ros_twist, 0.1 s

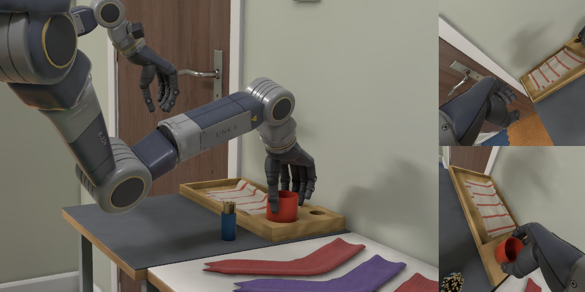R 650 -108 60, 0 0 -100, 93 37 0, 51, tips 15 15 124, 22 81 125, 4 81 125, -13 74 122, -28 76 109. L 634 253 207, 0 0 -100, -97 22 0, 20, tips 15 -29 124, 21 -64 126, 4 -64 126, -13 -65 122, -27 -67 109. Base. Camera -304 -987 413, 66 73 -19, 74 -67 1

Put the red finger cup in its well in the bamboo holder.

right_twist: {linear: {x: 0.000, y: -0.001, z: -0.024}, angular: {x: 0.00, y: 0.00, z: 0.00}}
right_gripper: {position: 0.037}
right_thumb: {thumb_x: 0.000, thumb_y: 0.000, thumb_z: 0.000}
right_index: {index_x: 0.000, index_y: 0.000, index_z: 0.000}
right_middle: {middle_x: 0.000, middle_y: 0.000, middle_z: 0.000}
right_ring: {ring_x: 0.000, ring_y: 0.000, ring_z: 0.000}
right_little: {little_x: 0.000, little_y: 0.000, little_z: 0.000}
left_twist: {linear: {x: 0.000, y: 0.000, z: 0.000}, angular: {x: 0.00, y: 0.00, z: 0.00}}
left_gripper: {position: 0.020}
left_thumb: {thumb_x: 0.000, thumb_y: 0.000, thumb_z: 0.000}
left_index: {index_x: 0.000, index_y: 0.000, index_z: 0.000}
left_middle: {middle_x: 0.000, middle_y: 0.000, middle_z: 0.000}
left_ring: {ring_x: 0.000, ring_y: 0.000, ring_z: 0.000}
left_little: {little_x: 0.000, little_y: 0.000, little_z: 0.000}
cmd_vel: {linear: {x: 0.000, y: 0.000}, angular: {z: 0.00}}
